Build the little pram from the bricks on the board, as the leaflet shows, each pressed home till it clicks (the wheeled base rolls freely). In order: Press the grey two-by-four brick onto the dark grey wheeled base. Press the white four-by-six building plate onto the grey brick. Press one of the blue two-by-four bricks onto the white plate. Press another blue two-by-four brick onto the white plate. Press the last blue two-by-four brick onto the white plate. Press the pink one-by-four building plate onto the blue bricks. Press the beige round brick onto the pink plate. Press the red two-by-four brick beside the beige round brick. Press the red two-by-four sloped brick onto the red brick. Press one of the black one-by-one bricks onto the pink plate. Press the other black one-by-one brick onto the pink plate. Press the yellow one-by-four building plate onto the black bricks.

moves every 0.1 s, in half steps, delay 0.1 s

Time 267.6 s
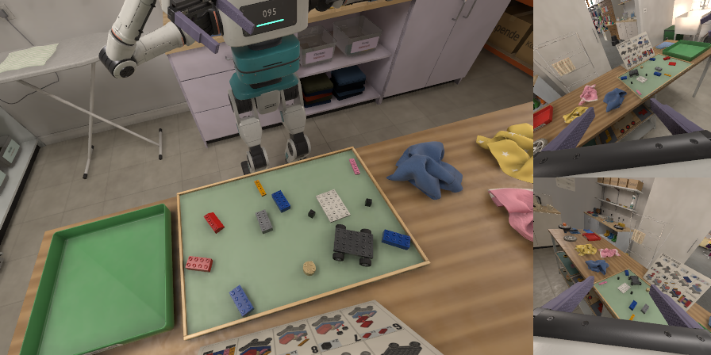C554 R479570409573543447446489417128e376594445 L599568472490555417403513520128e622599557

hold
B504500501
B514500504
B528500509
B541501513
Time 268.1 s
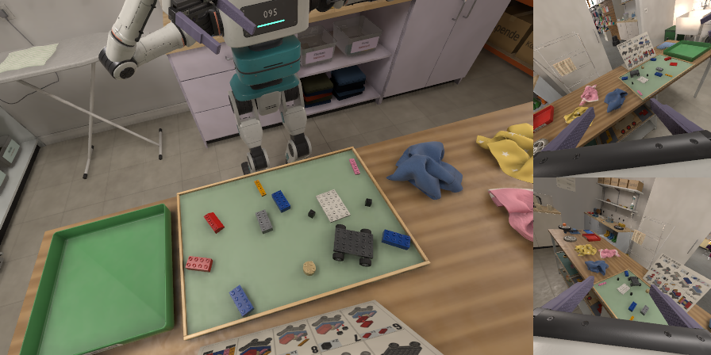C554 R481570406574543447447489416128e377594442 L601568470491554417403513519128e622599555

B551501516
B557501518
B559501519
B559501518
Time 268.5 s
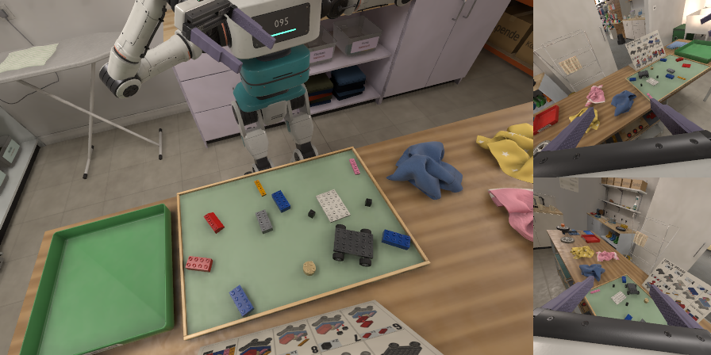C554 R495570383576543451451489414128e388594417 L611568454495555416402513514128e628599542

B555501517
B547500515
B537500512
B524500508
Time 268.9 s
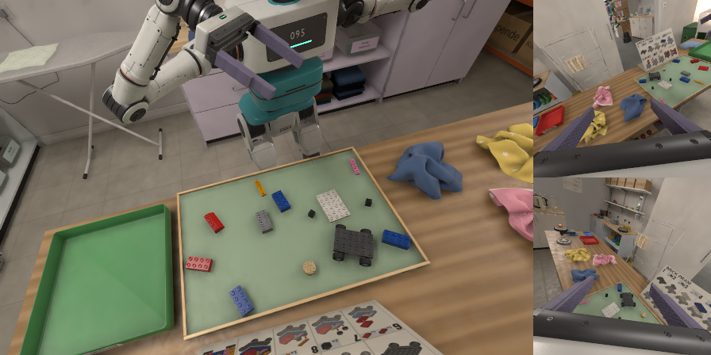C554 R510571362578543455455489411128e402594389 L623569438499555416401513509128e635599526

B511500503
hold
hold
hold
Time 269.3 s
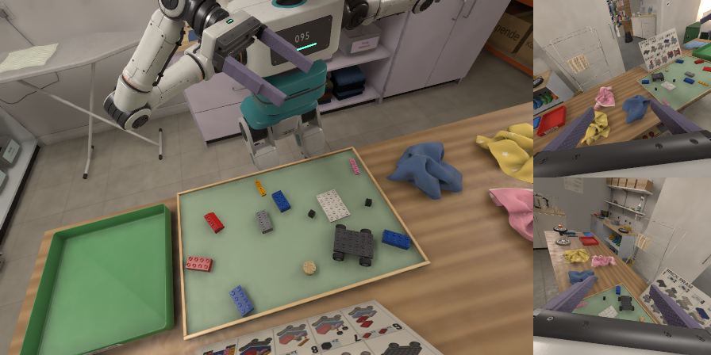C554 R512570358579543456456489411128e406594381 L624568435500555416401513508128e637599522

hold
hold
hold
E499501
E486511
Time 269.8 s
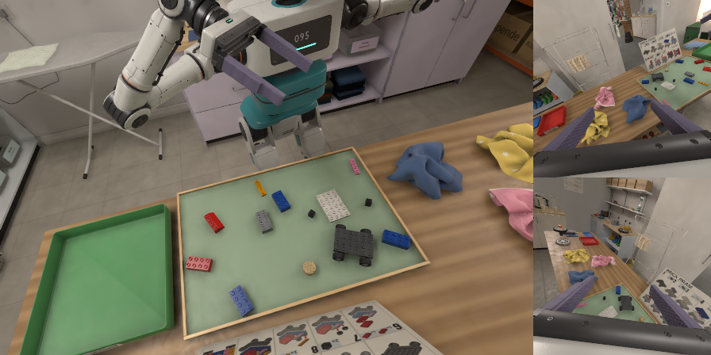C554 R512570358579543456456489411128e406594381 L624568435500555416401513508128e637599522

E462532
E439552
E430559
E444547
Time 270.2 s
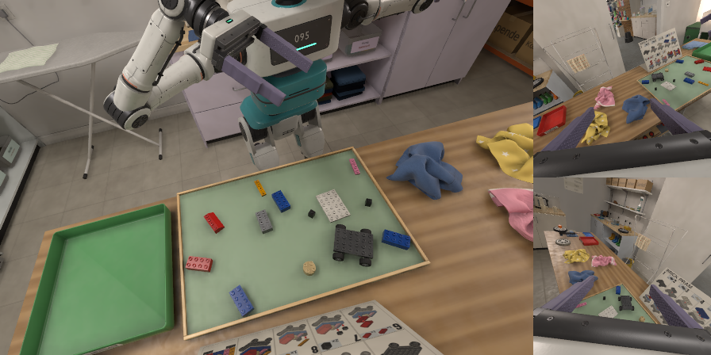C554 R512570358579543456456489411128e406594381 L625568435500555416401513508128e637599522

hold
hold
hold
hold
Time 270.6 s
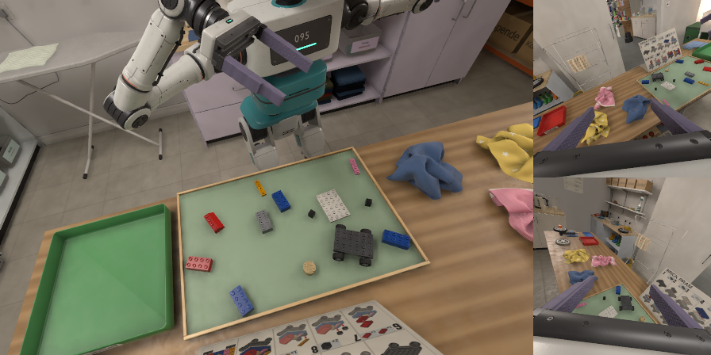C554 R512570358579543456456489411128e406594381 L625568435500555416401513508128e637599522

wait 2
R498502500500502500460
R490516494502508502460
R480534487506516506460
R469554479508524508500
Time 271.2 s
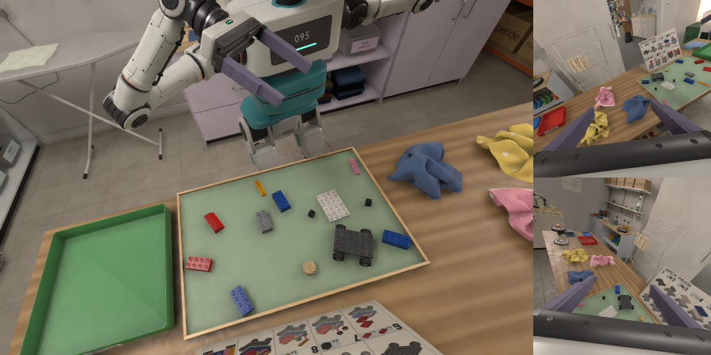C554 R511572358577544454454489412128e405594382 L625568435500555416401513508128e637599522

R463568471510530508460
R461578461512532508460
R463582453512532510476
R464584447514532510500
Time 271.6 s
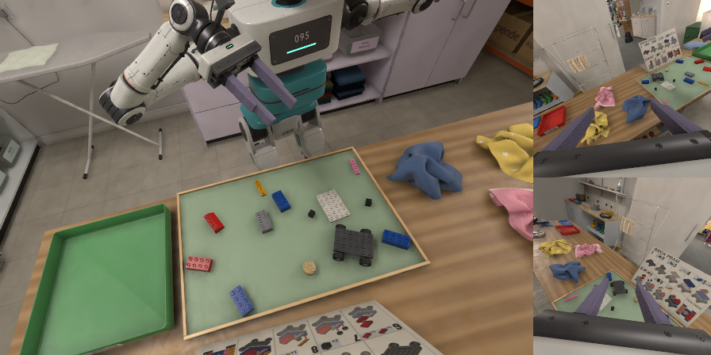C554 R504586351564551443437493423052e400595387 L624568435500555416401513508128e637599522

R466586445514532508500
R466590449512532506500
R465592455512530504500
R465596465512528504500
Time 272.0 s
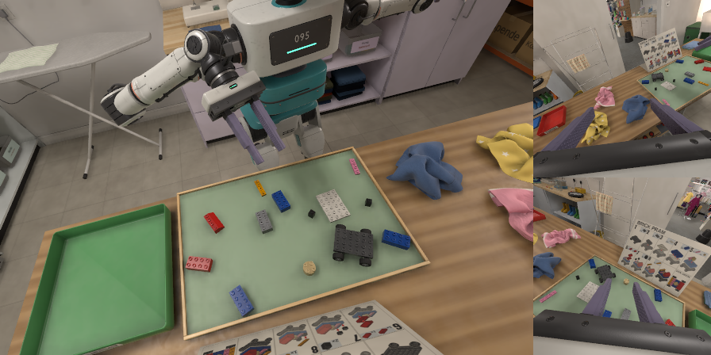C554 R496605340546561435420496440049e398598389 L625568435500555416401513508128e637599522

R467598473512526504500
R471600481510524502500
R474600487508522502500
R478600495508516502500
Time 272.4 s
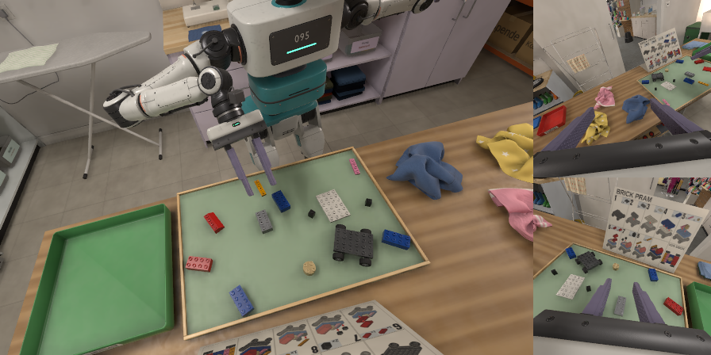C554 R489627333532568433410499456049e397601391 L625568435500555416401513508128e637599522

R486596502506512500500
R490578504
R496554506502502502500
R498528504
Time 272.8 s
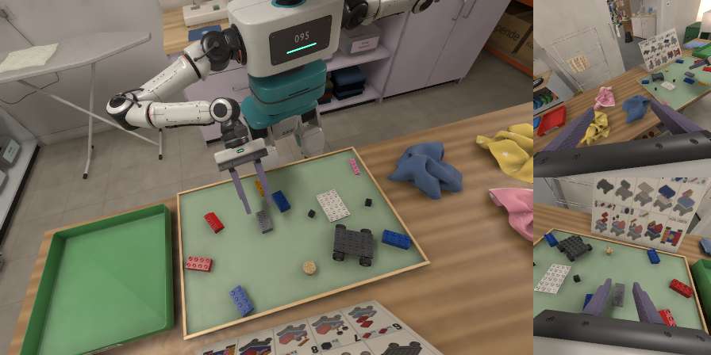C554 R486647333525570433406501465049e395605394 L625568435500555416401513508128e637599522

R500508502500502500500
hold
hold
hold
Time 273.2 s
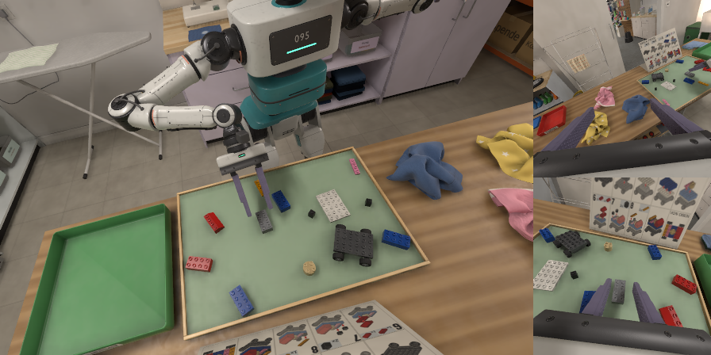C554 R485651333524571433406500466049e396606394 L625568435500555416401513508128e637599522

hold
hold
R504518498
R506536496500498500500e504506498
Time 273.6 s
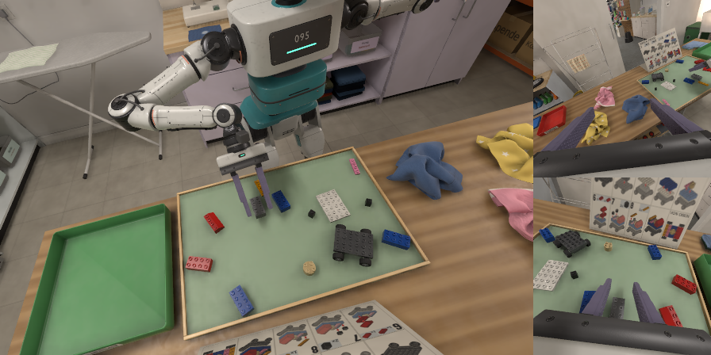C554 R485651333524571433406500466049e396606394 L625568435500555416401513508128e637599522

R506540494
R506536494
R506532494
R502526494500500500460
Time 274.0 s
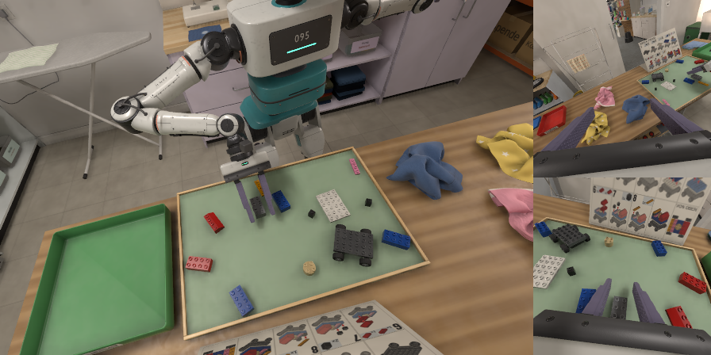C554 R487659332524571434406500465049e397609393 L625568435500555416401513508128e637599522

R502518496500500500460
R502508498500500500460
R500502500
R500500500500500500460
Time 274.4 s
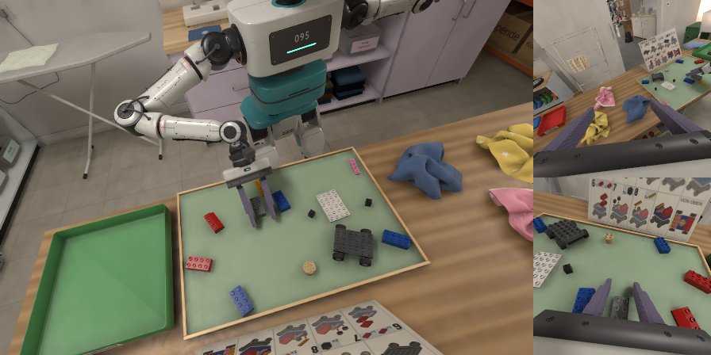C554 R487663331524571434406500465043e398611393 L625568435500555416401513508128e637599522

R500500500500500500479
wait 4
R500500500500500500540
R500500500500500500540
R500500500500500500540
R500500500500500500540
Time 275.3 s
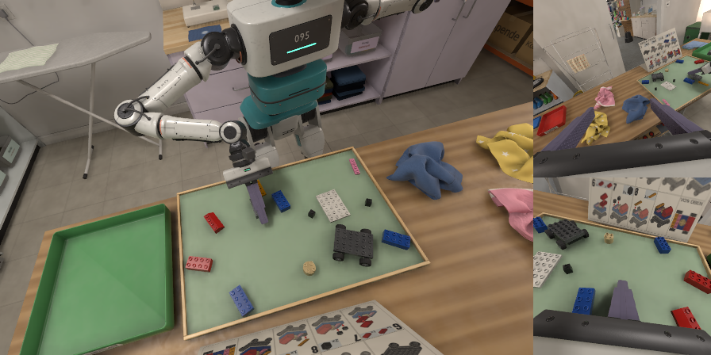C554 R487663331524571434406500465000e398611393 L625568435500555416401513508128e637599522

R500500500500500500540
R500500500500500500535
hold
hold
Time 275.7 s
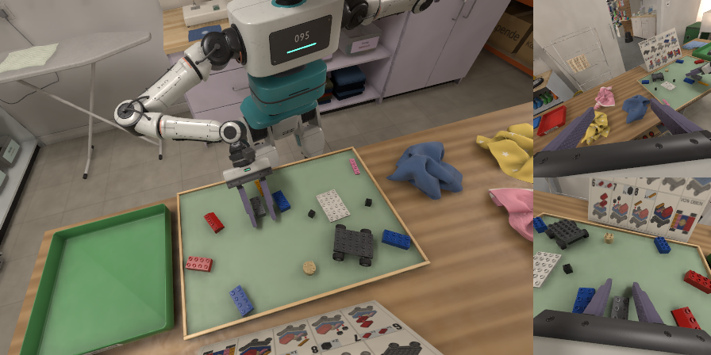C554 R487663331524571434406500465050e398611393 L625568435500555416401513508128e637599522

R498490502
R496470508
R496458512
R496458512
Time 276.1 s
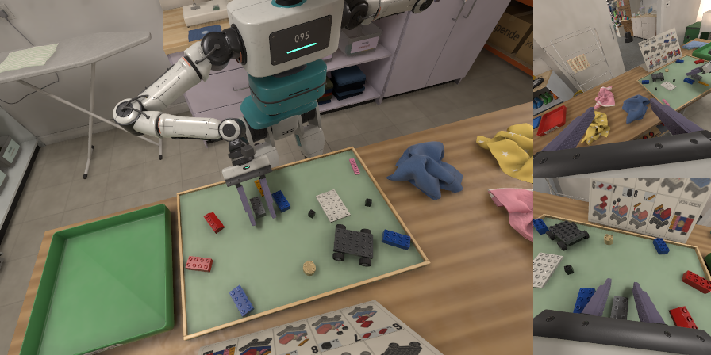C554 R487660332524571434406500465050e397610393 L625568435500555416401513508128e637599522

R496470508
R498486504
hold
hold
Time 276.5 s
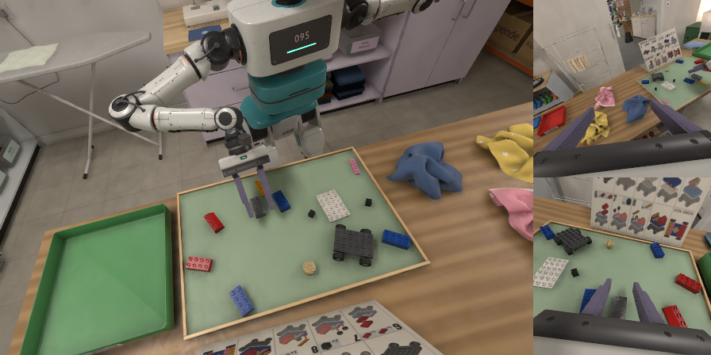C554 R486653334525571434406500465050e396607394 L625568435500555416401513508128e637599522

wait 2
R494508510506502502500
R489518522512502506500
R487518530514502506500
R485516534512502504500
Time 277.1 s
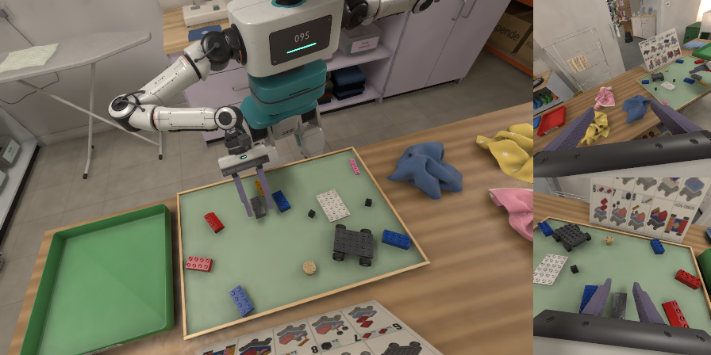C554 R485655336523574437406500466050e396607394 L625568435500555416401513508128e637599522

R487516532508502504500
R491520526506502502500
R498524510
R502526498502500500460
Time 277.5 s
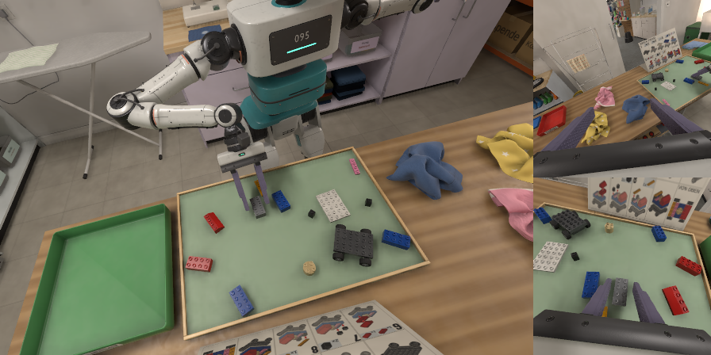C554 R482659343520579442405500468050e395606395 L625568435500555416401513508128e637599522

R502520496500500500460
R500508498500500500460
R500502500
hold
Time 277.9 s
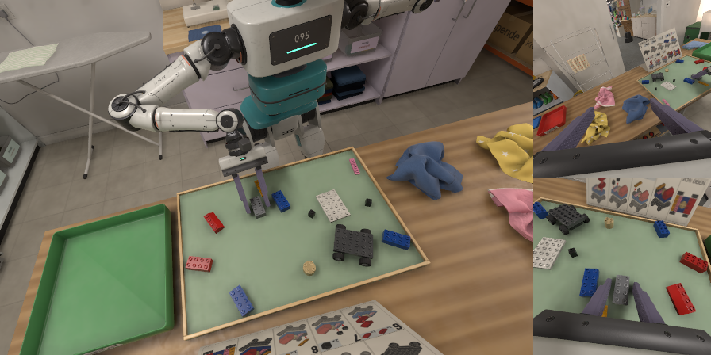C554 R482663343520579442405500468050e395607395 L625568435500555416401513508128e637599522

hold
hold
R500500500500500500463
hold
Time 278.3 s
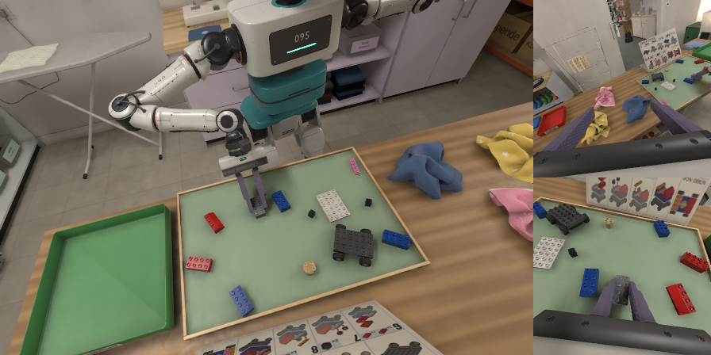C554 R482663343520579442405500468030e395607395 L625568435500555416401513508128e637599522

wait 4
R502478500
R506454496500496500500
R528444485500488500500
R553448474500478500500
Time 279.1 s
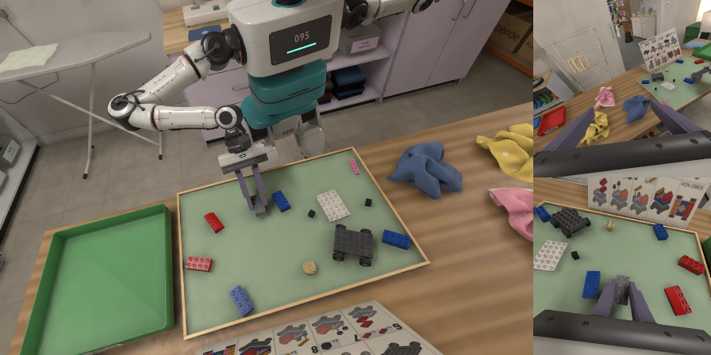C554 R483658342521579442406500467030e395606394 L625568435500555416401513508128e637599522

R573458466500470500500
R583468461498464500500e549520454
R585478459498464500500
R585484459500464498500
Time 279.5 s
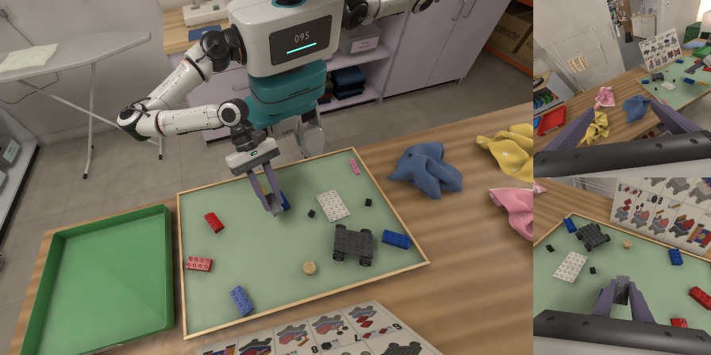C554 R498649335532579448415500447030e404610386 L625568435500555416401513508128e637599522

R583490461500464498500
R583492461498462500500
R583496461498462500500
R583498461498464498500
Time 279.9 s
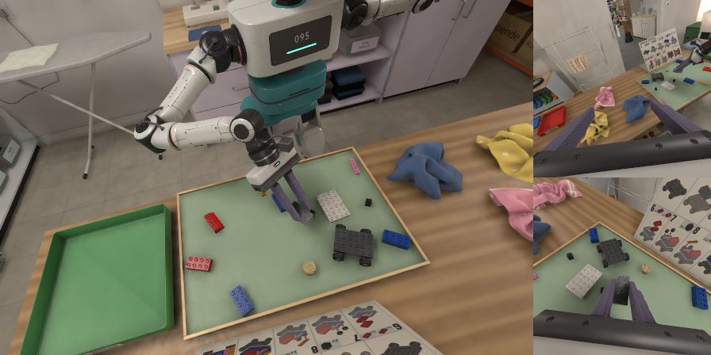C554 R516646327545580459433500426030e418614376 L624568435500555416401513508128e637599522

R581502464498464498500
R581504464498464500500
R579510464500466500500
R573516466500468500500
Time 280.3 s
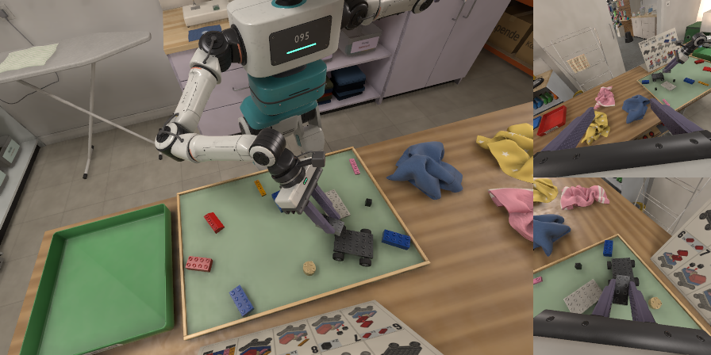C554 R535646318555579473457500410030e434616369 L624568435500555416401513508128e637599522

R555522474498476500500
R535522483498484500500
R516514492498492498500
R504506496
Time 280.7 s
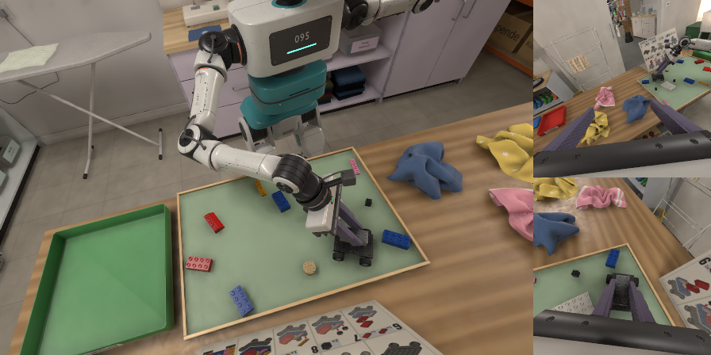C554 R547651313559579485475500403030e449615366 L625568435500555416401513508128e637599522

hold
hold
hold
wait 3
R500508500
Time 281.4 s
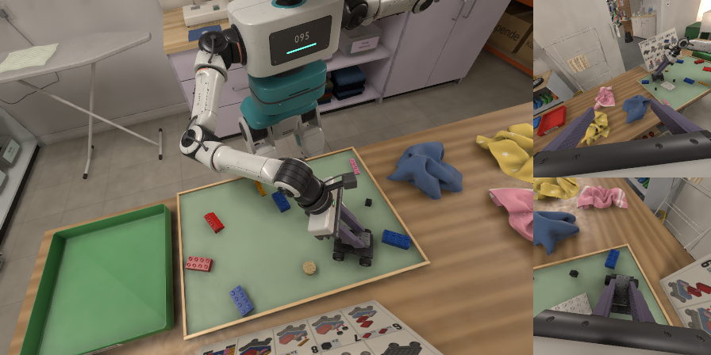C554 R548651312560579485476500403030e449616366 L625568435500555416401513508128e637599522

R498516500
R498514498
R500506498
R500504500
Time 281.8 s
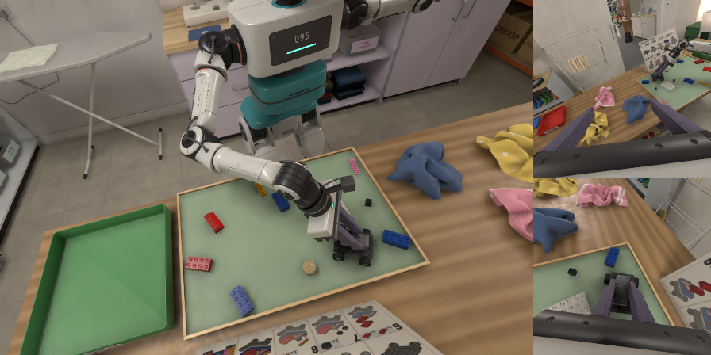C554 R548654312560579485476500403030e449617367 L625568435500555416401513508128e637599522

R500506502
R500506500
R500504500
hold
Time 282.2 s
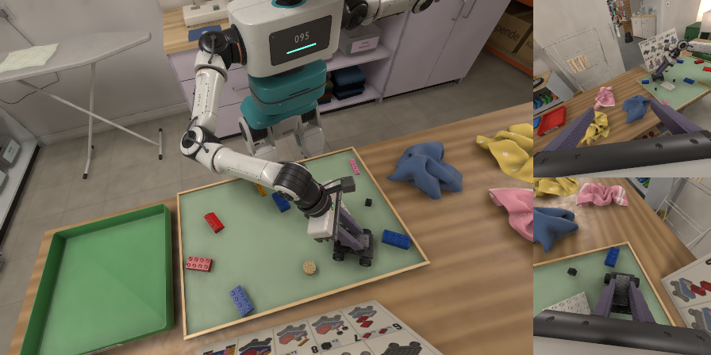C554 R548654312560579485476500403030e449617367 L624568435500555416401513508128e637599522

hold
hold
R498514500502500504500
R498524500
R498532500502500506500
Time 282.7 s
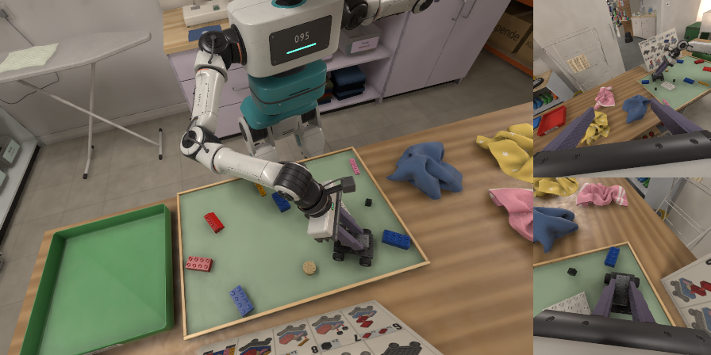C554 R548654312560579485476500403030e449617367 L624568435500555416401513508128e637599522

R496538500
R494544500502500508500
R494546502
hold
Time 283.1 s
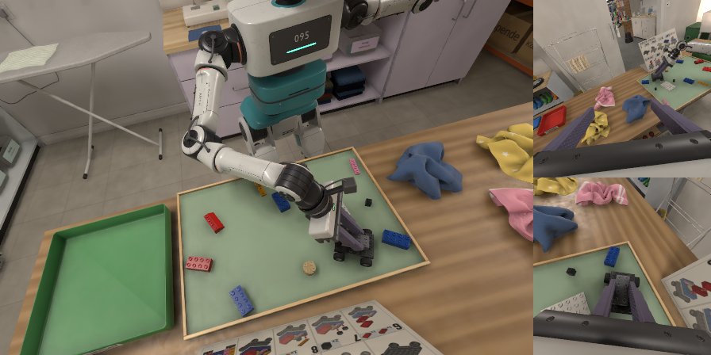C554 R548655312559579485476499403030e450617367 L624568436500554416401513508128e637599522

hold
hold
R494532500502500506500
R494522500502500504500
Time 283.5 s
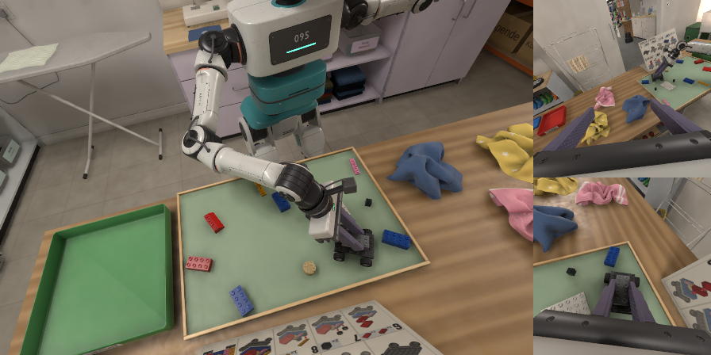C554 R548655312559579485476499403030e450617367 L624568436500554416401513508128e637599522

R496514500
R498508500502500502515
R498504500
R498502500
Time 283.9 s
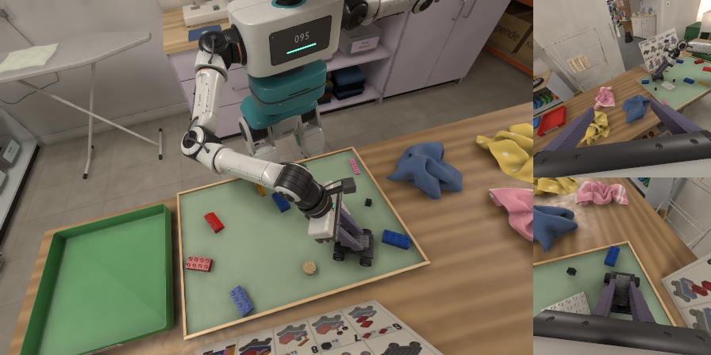C554 R548655312559579485476500403030e449617367 L624568435500555416401513508128e637599522

R498500500500500500500
hold
hold
hold
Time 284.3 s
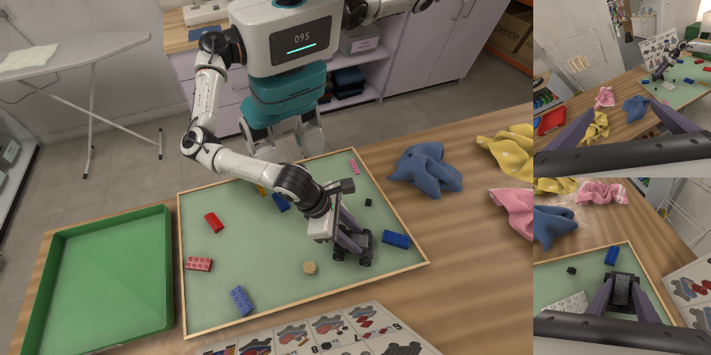C554 R548655312559579485476500403045e449617367 L624568435500555416401513508128e637599522

R502500500
hold
hold
hold
R496478500
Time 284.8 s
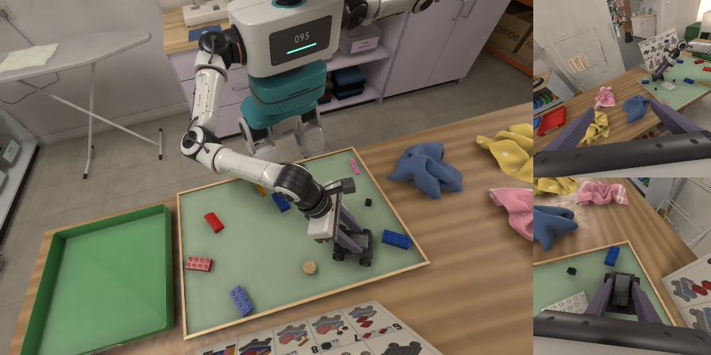C554 R548655312559579485476500403045e449617367 L625568435500555416401513508128e637599522

R492458502500502500536
R492458510500508500500
R493472518500514498500
R491484528500522498500
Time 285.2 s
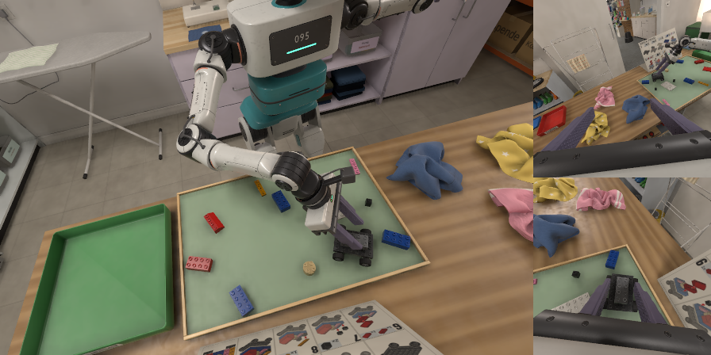C554 R546648314559579482472500404064e447615366 L625568435500555416401513508128e637599522

R489492538500532496500
R489498544498536496500
R489502546498538496500
R489504546498538496500
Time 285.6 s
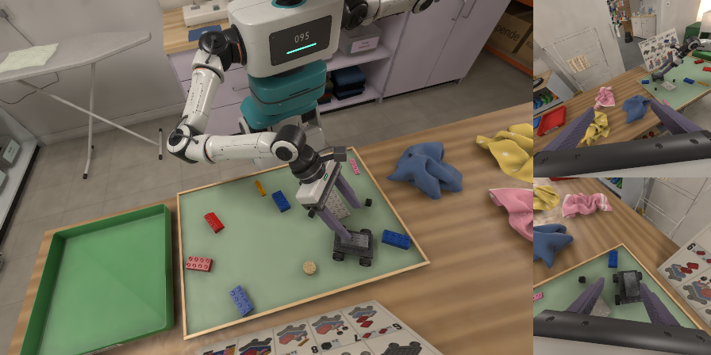C554 R544646322555577467450499414081e440616368 L624568435500555416401513508128e637599522

R487508544500538496500
R489508544500538496500
R489510544498538496500
R487512544496538498500
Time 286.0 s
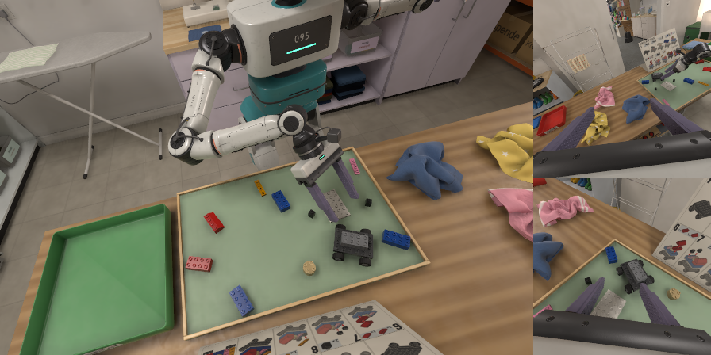C554 R541647332545575451427500432081e439620369 L624568435500555416401513508128e637599522

R487516544498538498500
R487518542498538498500
R489520540496536498500e540504497
R491524530496528498500e532490493
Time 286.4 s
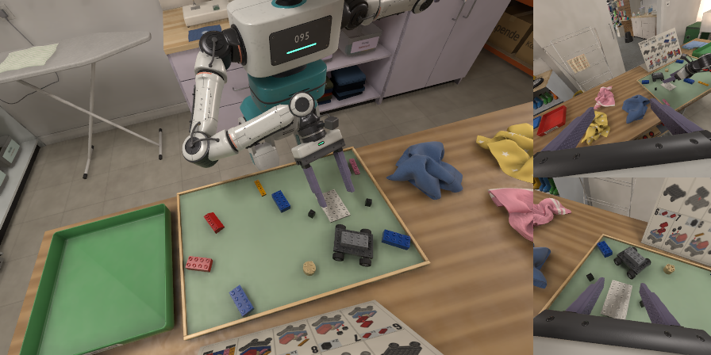C554 R538651342531572438410500456081e446625370 L625568435500555416401513508128e637599522

R494524516498520498500e520486491
R498516508
hold
hold
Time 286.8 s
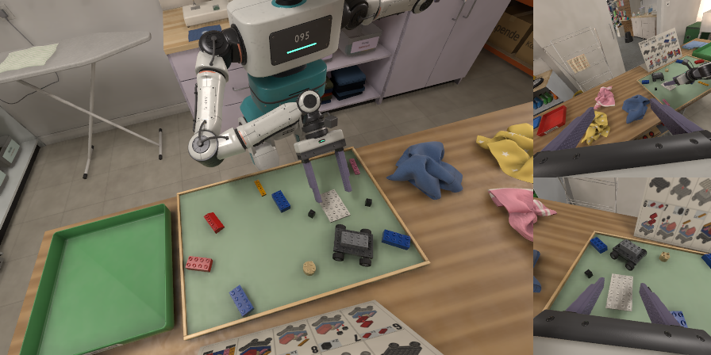C554 R538655345524571434406501467081e451623369 L625568435500555416401513508128e637599522

hold
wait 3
R500516494500500502500e498490496
R502528490e496482492
R504530490e496480492
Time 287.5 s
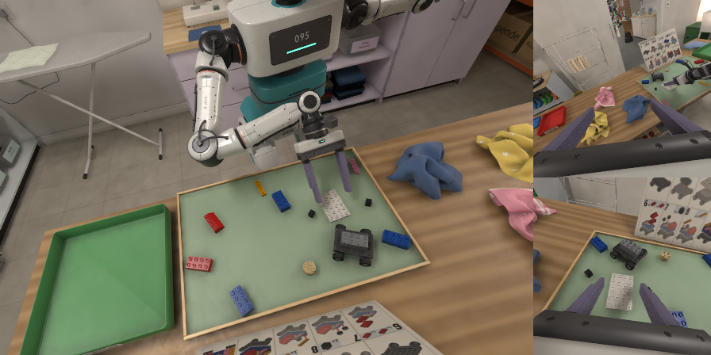C554 R538656345523571434406500467081e451622369 L624568435500555416401513508128e637599522

R504528492e498482494
R502526494e498492498
R502522494500500500460
R502516496500500500460
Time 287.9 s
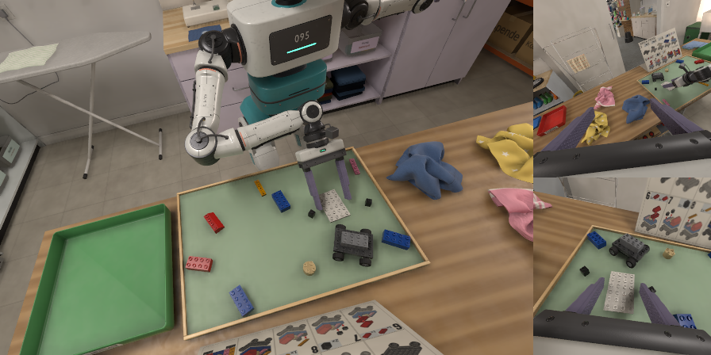C554 R538662343523571434406500467081e450619367 L625568435500555416401513508128e637599522

R502508500500500500460
hold
R500500500
R500500500500500500460
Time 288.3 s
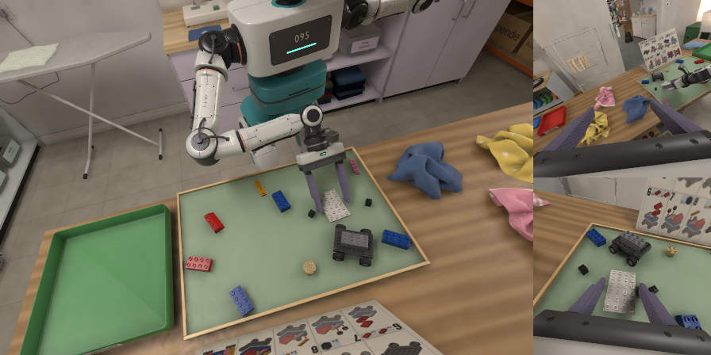C554 R538664342523571434406500467066e450620368 L625568435500555416401513508128e637599522

R500500500500500500490
R500500500500500500490
R500500500500500500490
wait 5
R500476500
R500452498500498500500
R498444490500490500500
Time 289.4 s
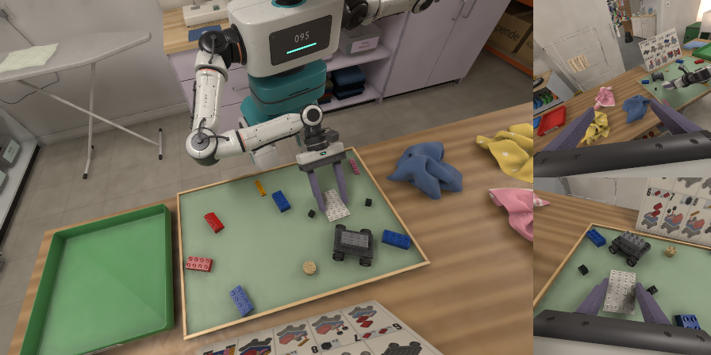C554 R539663342523571434406500467063e451619367 L625568435500555416401513508128e637599522

R497450480500480500500
R495460470500472500500
R495472466500466500500
R495480466500464500500
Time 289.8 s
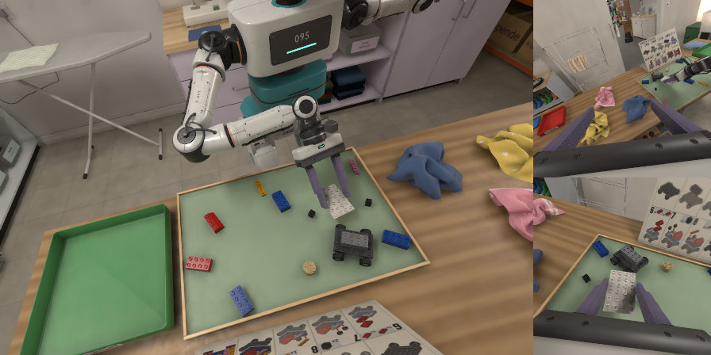C554 R538652338532571437411499454063e443613366 L625568435500555416401513508128e637599522

R495484464500464500500
R495486464500462500500
R493490466500462500500
R493492466500464500500
